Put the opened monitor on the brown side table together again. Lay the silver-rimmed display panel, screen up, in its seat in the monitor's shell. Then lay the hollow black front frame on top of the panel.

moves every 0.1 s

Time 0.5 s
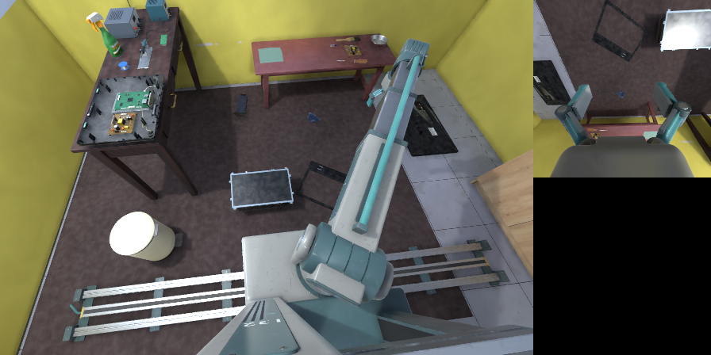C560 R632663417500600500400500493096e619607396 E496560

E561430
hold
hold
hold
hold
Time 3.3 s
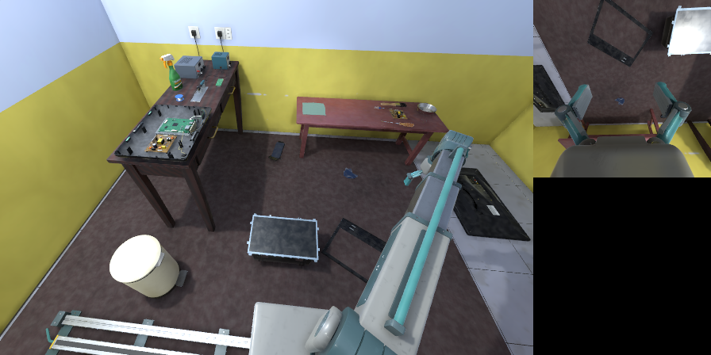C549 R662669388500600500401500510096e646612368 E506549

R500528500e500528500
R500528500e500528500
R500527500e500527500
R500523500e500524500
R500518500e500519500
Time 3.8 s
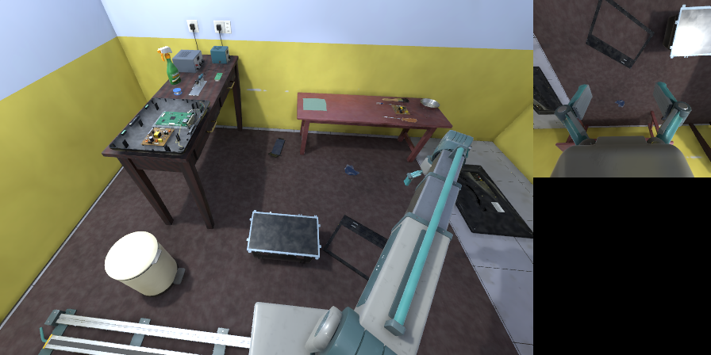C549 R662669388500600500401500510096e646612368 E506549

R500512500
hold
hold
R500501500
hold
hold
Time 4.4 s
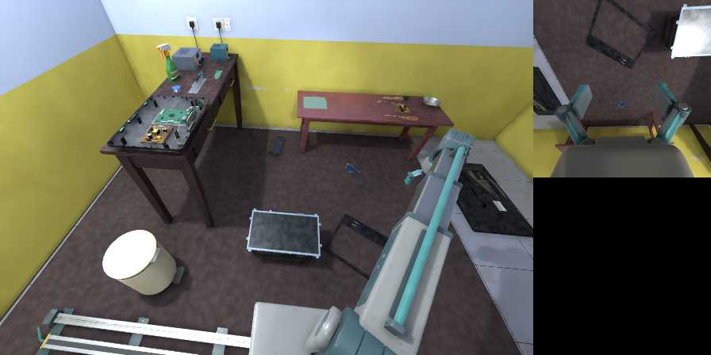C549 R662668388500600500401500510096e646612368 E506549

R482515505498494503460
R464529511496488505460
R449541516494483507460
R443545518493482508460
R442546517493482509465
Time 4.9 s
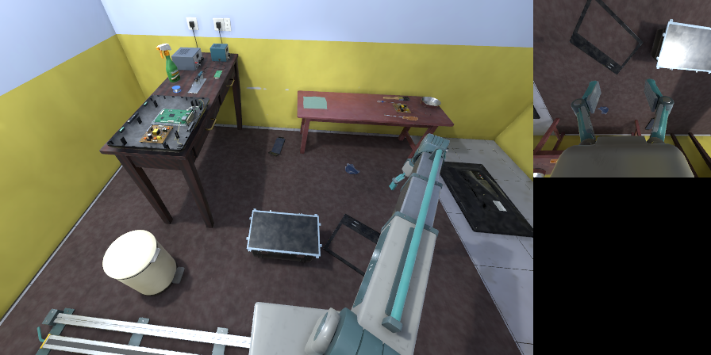C549 R647680392493600493400493493064e638621375 E506549

R442547518493481509500
R442546517493481509500
R442546518493481509500
R442546517493481509500
R442546518493481509500
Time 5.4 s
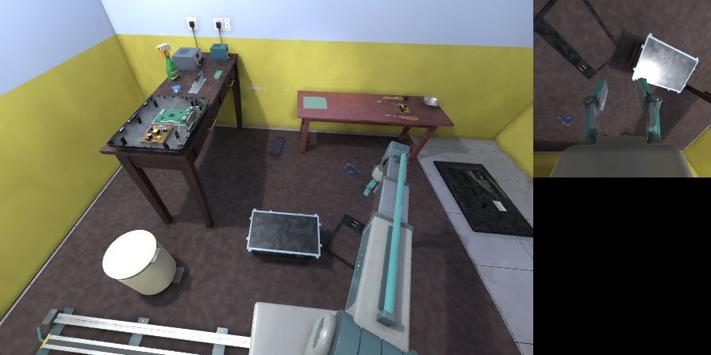C549 R624698399485597480407479469049e623638387 E506549

R442546517493481509500
R442546518493481509500
R442546518493481509500
R442545518493481509500
R442546517493482509500
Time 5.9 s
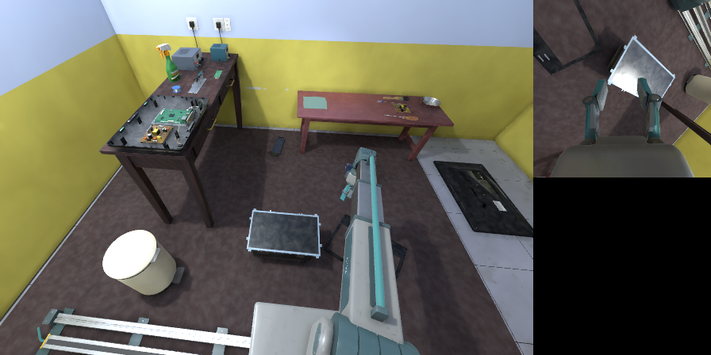C549 R601716407480592466421465449049e605656402 E506549

R442546517493482509500
R442546517493481509500
R443546517493481509500
R443545518494481509500
R443546518494481509500
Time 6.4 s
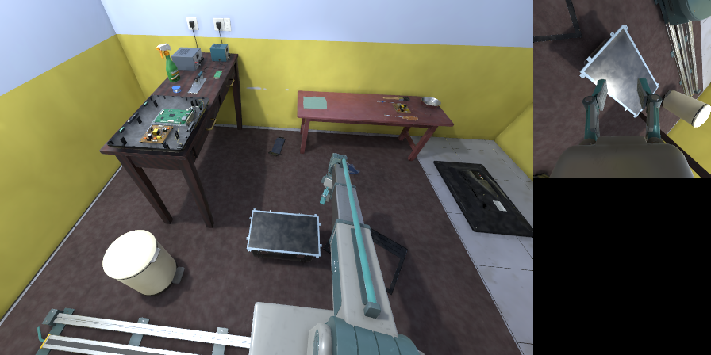C549 R578735414480586453442451435049e586676416 E506549

R443546518494481509500
R443546518493481508500
R443546517493482508500
R442545518493482509500
R442546517493482509500
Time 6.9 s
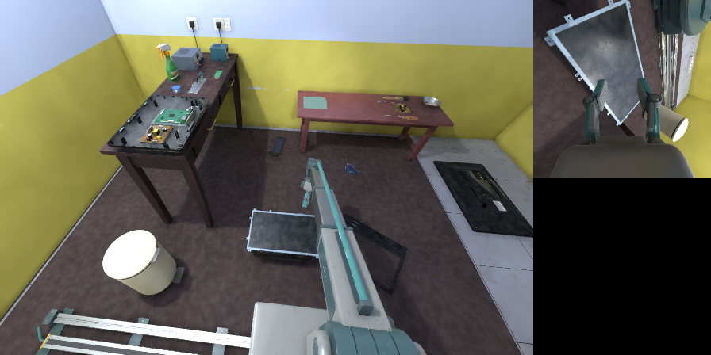C549 R555753421485579440466439429049e564696430 E506549

R443546518493481509500
R445546518493482508500
R449546519494483508500
R460547522495487506500
R473548523497491505500
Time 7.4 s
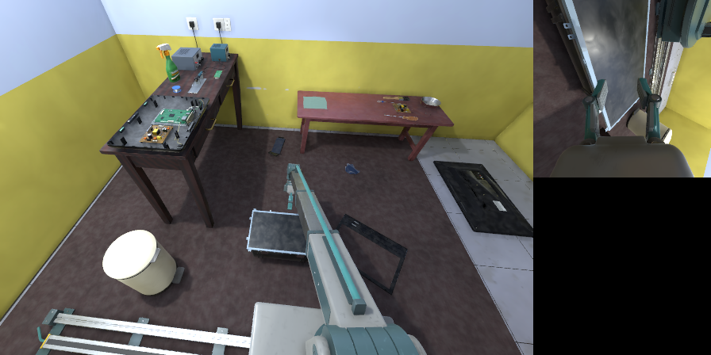C549 R536771428492572431489430429049e542717444 E506549

R487541522
R495532517
R499519511
hold
hold
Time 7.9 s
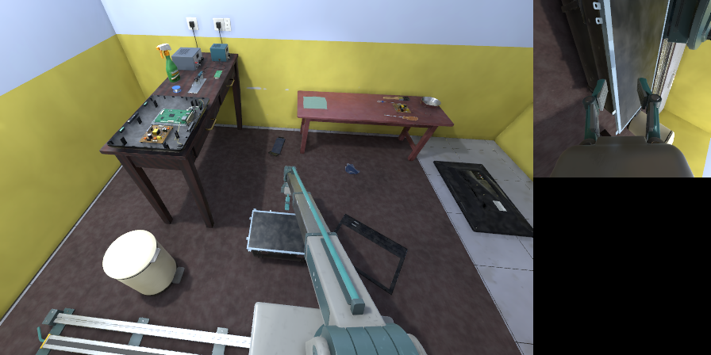C549 R533782434492571430493429430049e538729452 E506549

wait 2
R500506497
R500512494500499500500
R499520488
R498524484
R498526481
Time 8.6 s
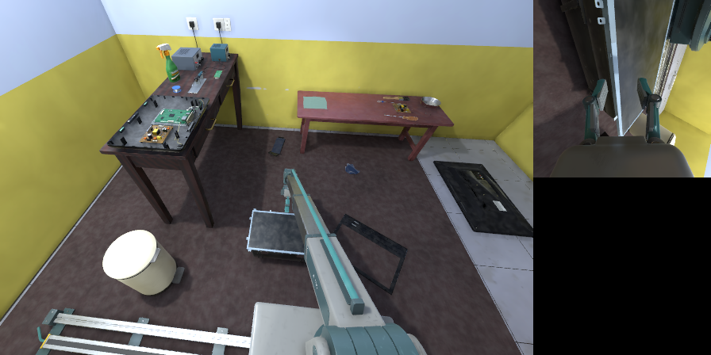C549 R533787431493571430493430429049e538734449 E506549

R498524480
R498520482
R498515485500500500486
R499505491
R500495496
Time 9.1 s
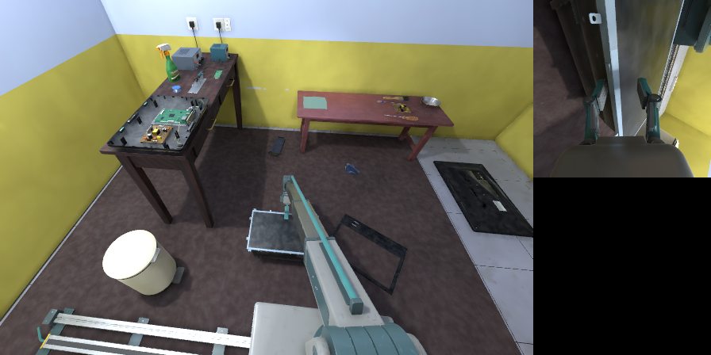C549 R532794424493571430493429429048e537741443 E506549

R500492499
R500494500500500499461
hold
hold
hold
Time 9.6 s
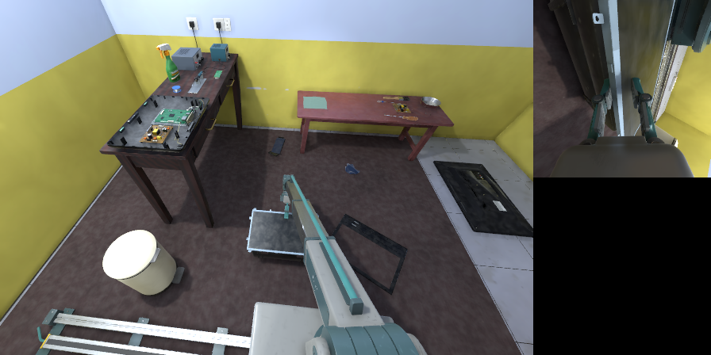C549 R532792424493570429493429430029e537739443 E506549

hold
R500501500502500500500
R500499502
R501496506
R501492511
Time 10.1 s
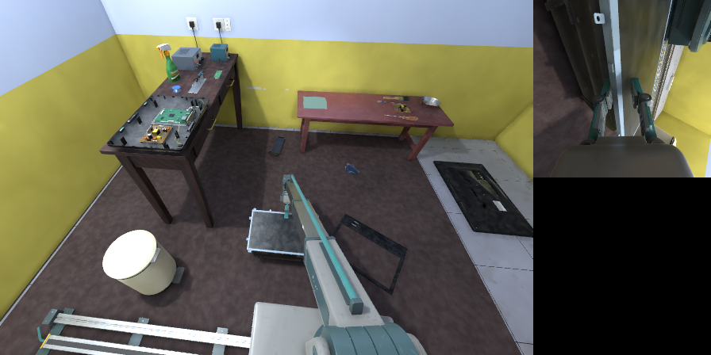C549 R532792424493568427493427432027e537740444 E506549

R502487517
R502484521
R503483523
R502483522
R502484521
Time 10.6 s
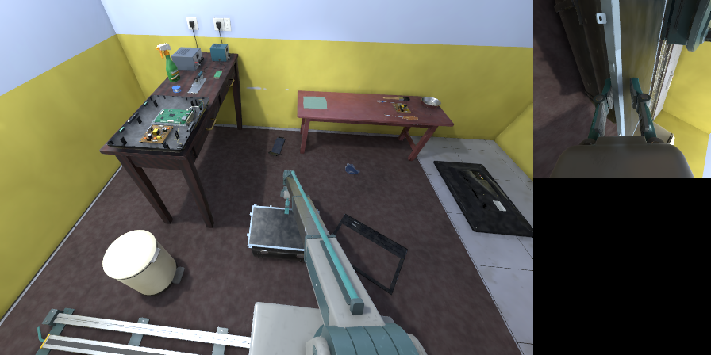C549 R533787430493568427493427432025e538735450 E506549

R502487516
R501492510
hold
hold
hold
R500493500
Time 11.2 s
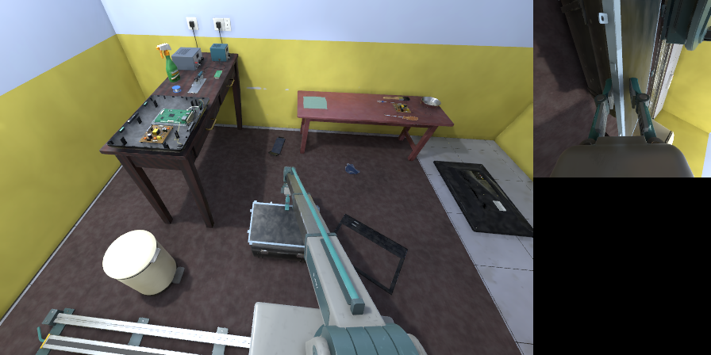C549 R533784434493569428493428431023e538732453 E506549

R499486497
R499476492
R499468488
R498464484
R498463481
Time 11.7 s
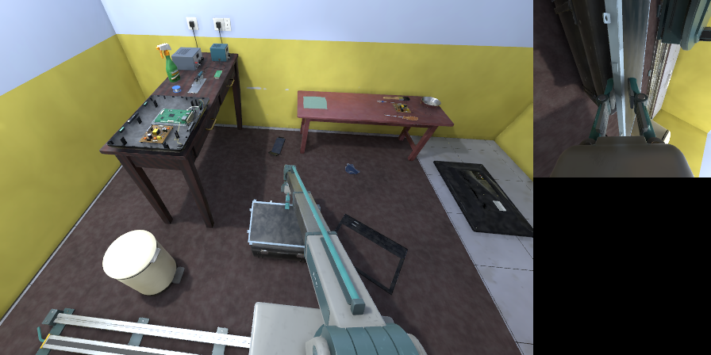C549 R533775431493569428493428431018e538724450 E506549

R498463479
R498464478504500500500
R497465476506500500500
R497466473508500499500
R497466469512500499500
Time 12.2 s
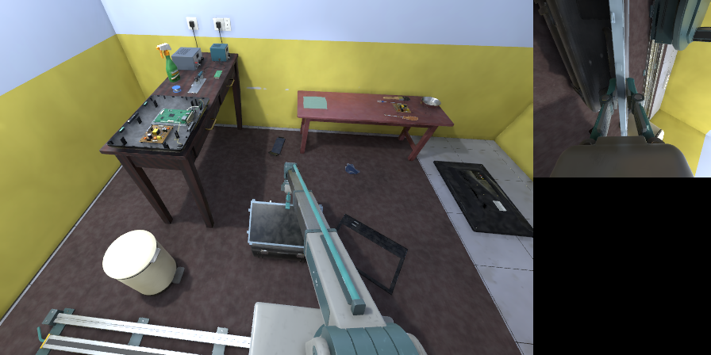C549 R532762422493572431493430429011e537710439 E506549

R497466465516500498500
R497465460521500498500
R496463455524500498500
R495464452524500498500
R495463452524500497500
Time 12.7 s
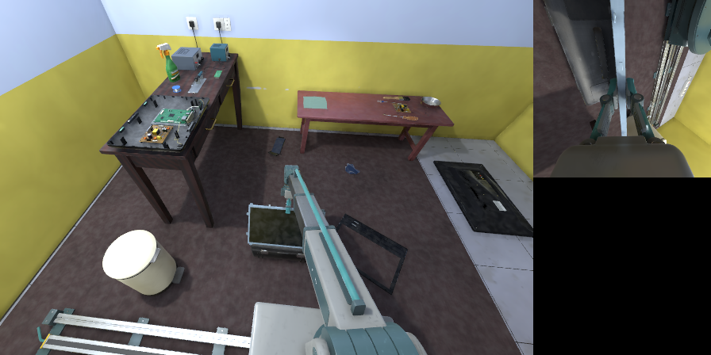C549 R531750408495587450491450414010e535689410 E506549

R495460457523500497500
R496454464522500496500
R496444480518500494500
R496434494511500494500
R498428509505504495500
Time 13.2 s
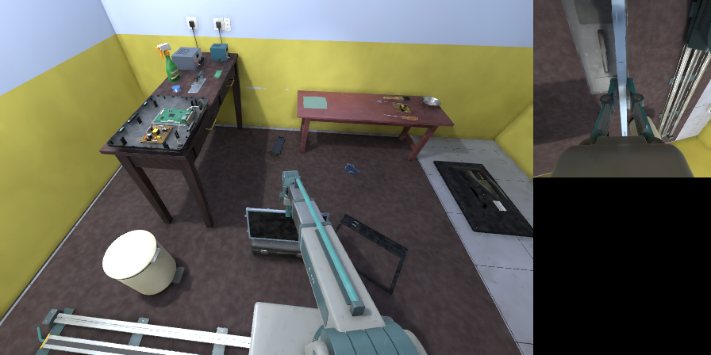C549 R529731393503598481489481402010e530667381 E506549

R501426520504508496500
R504427526503512497500
R506427529503515497500
R507428532502517498500
R507428533502518499500
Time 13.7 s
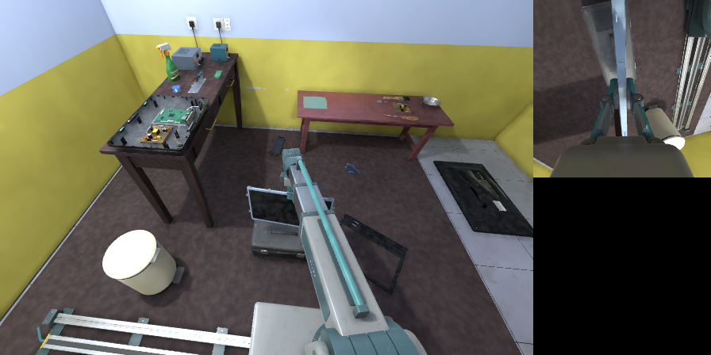C549 R530704403505599485472486405010e530643387 E506549

R507428533502518499500
R507428533502518499500
R508428533502518498500
R508427533502518498500
R508427533502518499500
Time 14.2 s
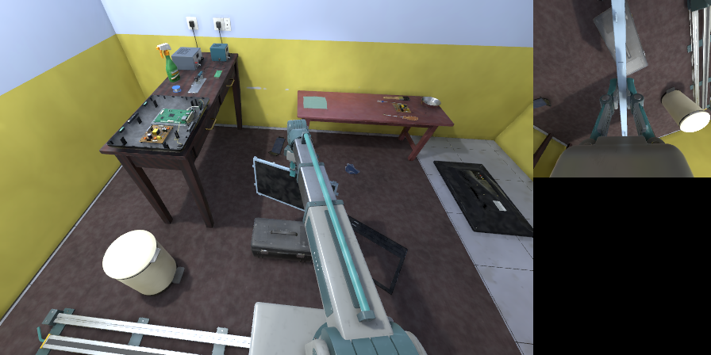C549 R533676416503599486448490415010e533620399 E506549

R507427533502518499500
R507427533503518499500
R508427533503518499500
R508427533503518499500
R508427533502518499500
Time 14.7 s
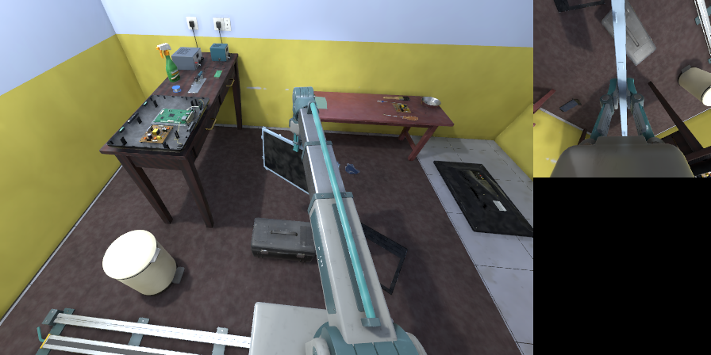C549 R536649430502599489428494431010e536596411 E506549

R507428532502518498500
R507427532502518498500
R507427533503518499500
R507430531503517499500
R506448523502513499500
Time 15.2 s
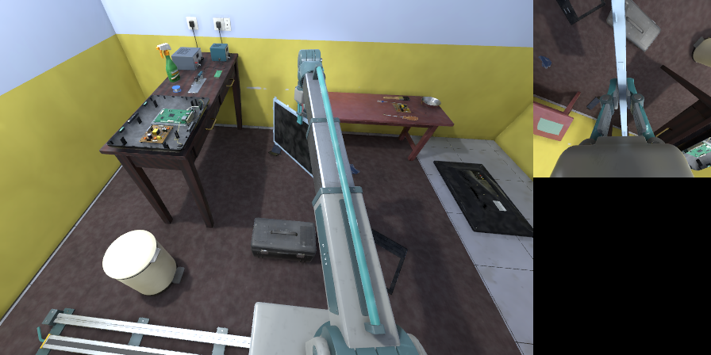C549 R539624441501600491414497449010e539571423 E506549

hold
hold
R500494500
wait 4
R500494499
hold
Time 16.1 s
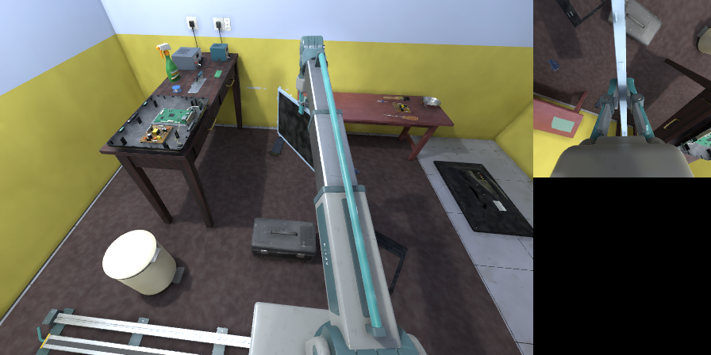C549 R540615446501600492410498457010e540565426 E506549

hold
R500493499
R500489499e501490500
R500482499e501483500
R500474499e501475500
R500467499e500468500
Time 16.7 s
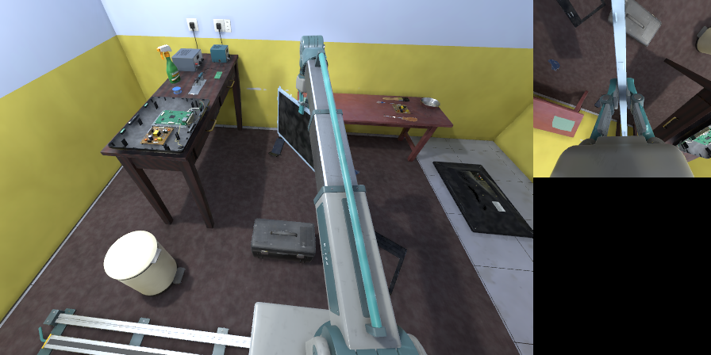C549 R540615446501600492410498457010e540564426 E506549

R500461499e500462500
R500455499e500457501
R500457500e500458501
R500459500e500461501
R500466500e500467501
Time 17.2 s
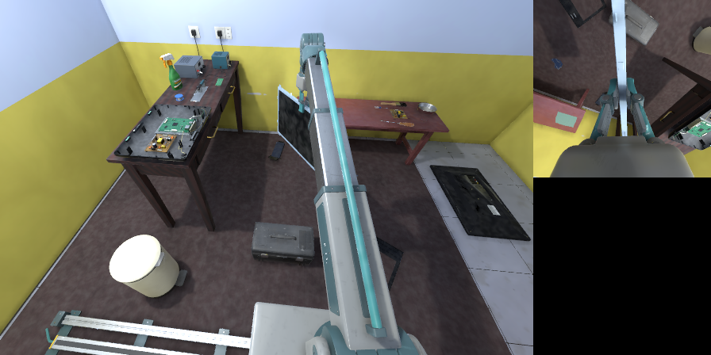C549 R540613446502600492410498457010e540564426 E506549

R500467499e500468500
R500467499e500468500
R500464499e500465500
R500464499e500465500
R500464499e500465500
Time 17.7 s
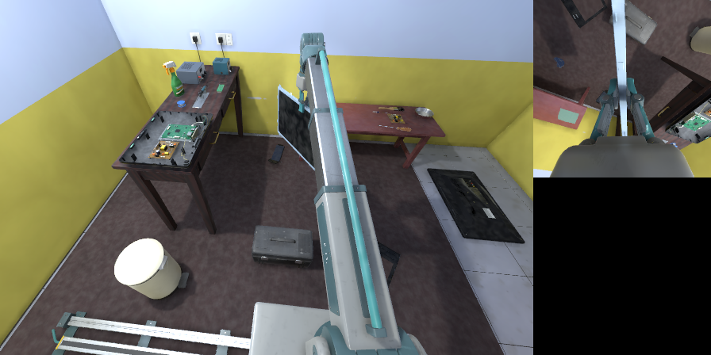C549 R540613446501600492410498457010e540564426 E506549

R500465499e500466500
R500468500e500469501
R500473500e500473501
R500481499
R500488499
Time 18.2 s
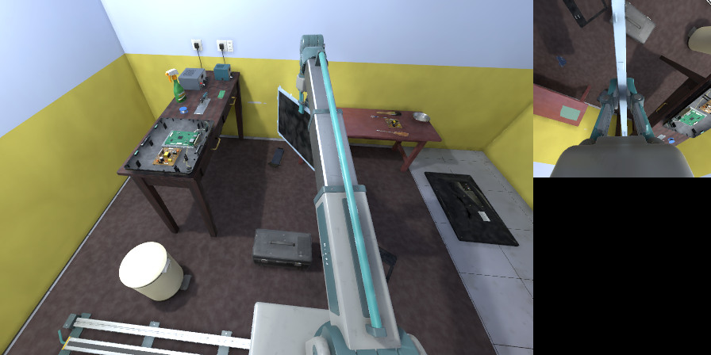C549 R540615446501600492410498457010e540565426 E506549

hold
hold
hold
B500503500
B500511500
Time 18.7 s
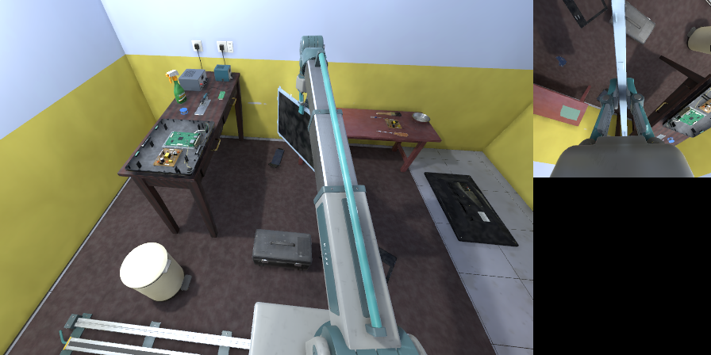C549 R540615446501600492410498457010e540565426 E506549

B500522500
B500534500
B500544500
B500553500
B500560500
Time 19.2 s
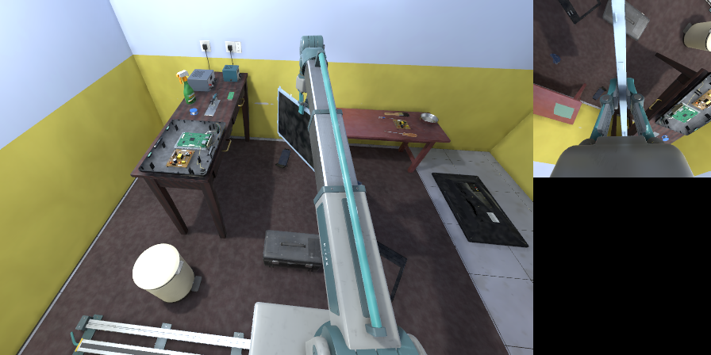C549 R540615446501600492410498457010e542565426 E506549

B500566500
B500569500
B500570501
B500570501
B501568500
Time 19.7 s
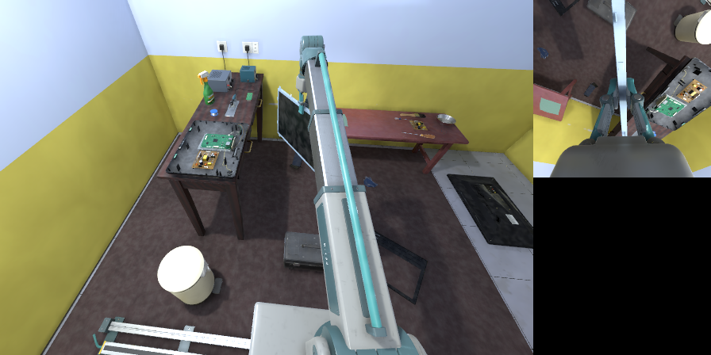C549 R540615446501600492410498457010e543565426 E506549

B501564500
B500557500
B500550500
B500541500
B500530500
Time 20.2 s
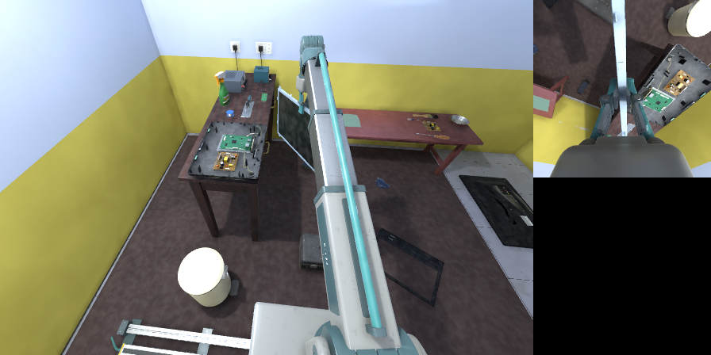C549 R540615446501600492410498457010e540565426 E506549

B500519500
hold
hold
hold
hold
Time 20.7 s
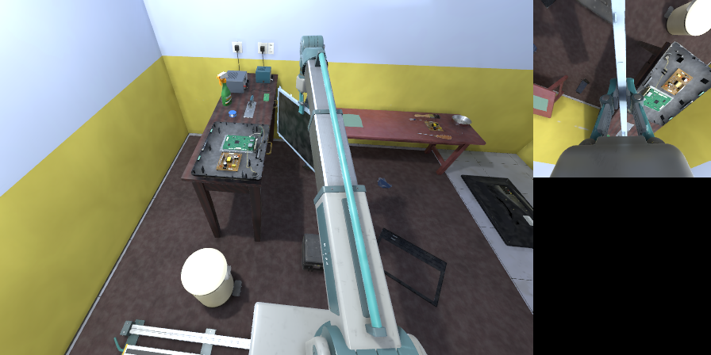C549 R540615446502600492410498457010e539565426 E506549

hold
hold
hold
R494495501500501500500
R486495503500502501500
R470495507500505502500
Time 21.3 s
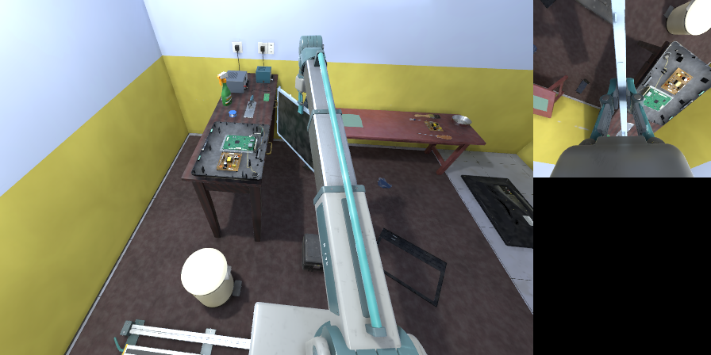C549 R538615446501600492409498458010e538565426 E506549

R456496511500506503500
R443496515499508503500
R434496517499509504500
R431495518499510504500
R429495519499510504500
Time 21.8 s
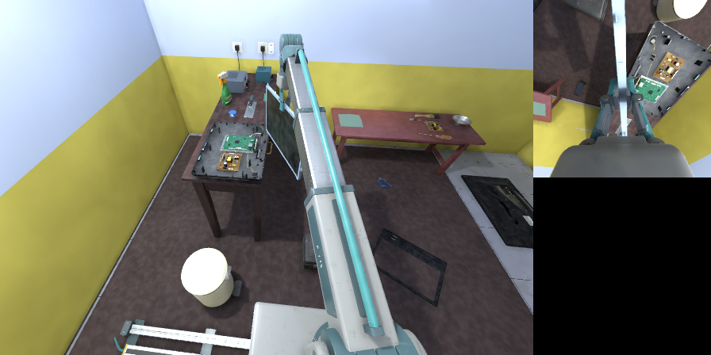C549 R517615452497600491405494469010e522565433 E506549

R428495519500510504500
R428496519500511504500
R428496519500511505500
R429495518499511505500
R429495518499510505500
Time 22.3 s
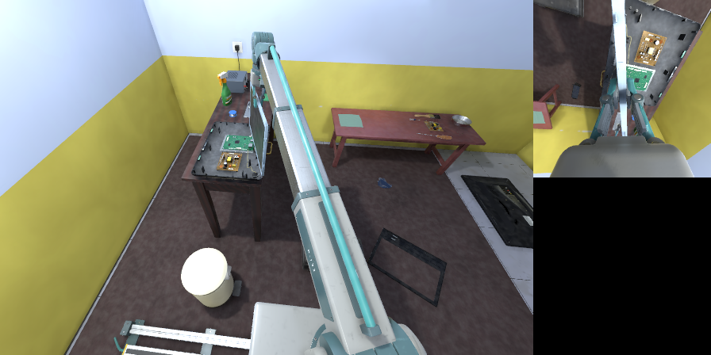C549 R492616459491599492402489483010e500566441 E506549

R429495519499510504500
R428495519500510504500
R429495519500510504500
R429495519500510505500
R430496518500510505500
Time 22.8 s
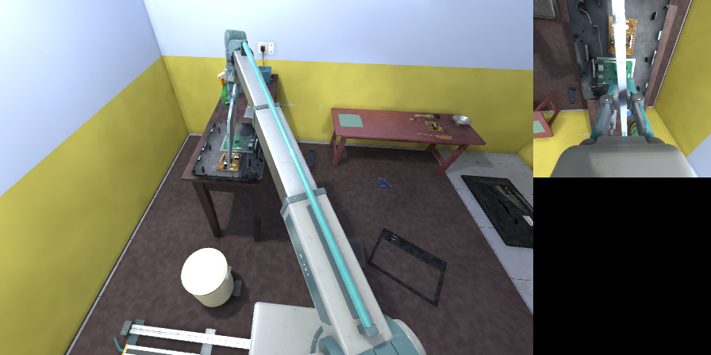C549 R460616468484598493401484499010e477566449 E506549

R431498517500509505500
R433501514501508505500
R437505512503506504500
R441509509505504504500
R451514506506502504500
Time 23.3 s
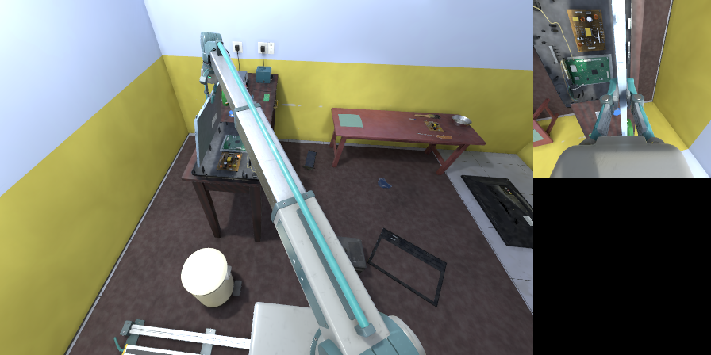C549 R434619474479598497403479510010e456568453 E506549

R462519503505501505500
R479524501503500505500
R494527500502500506500
R511526498501500508500
R524523497502500512500
